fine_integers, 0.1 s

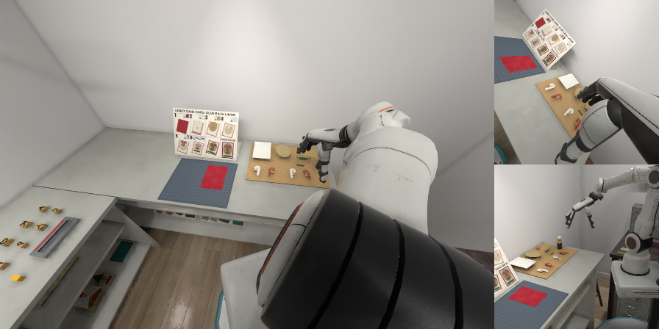R 385 -244 1091, 0 0 -100, 100 0 0, 136, tips 21 -16 175, 30 148 177, 6 149 178, -18 150 173, -40 147 146. Base. Camera 18 133 1566, 66 -20 -72, -29 -96 0
38526,-24420,109078,22217,22207,5,13630,2120,-1555,17525,2994,14844,17698,561,14914,17795,-1781,14969,17270,-3990,14701,14587,0,0,0

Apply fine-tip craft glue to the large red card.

38652,-24379,109013,22215,22214,-1,13630,2119,-1548,17527,2995,14843,17699,560,14914,17796,-1782,14967,17270,-3990,14700,14588,4665,651,-11
